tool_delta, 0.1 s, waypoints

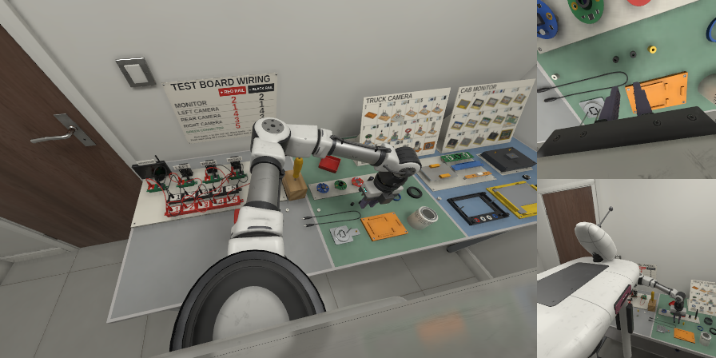R 359 584 336, 0 100 0, 99 0 16, 24. Base. Head -11 52. Camera 659, 0 79 61, 100 0 0

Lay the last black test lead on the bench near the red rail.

R500499504499500500500 B500499500 E504499
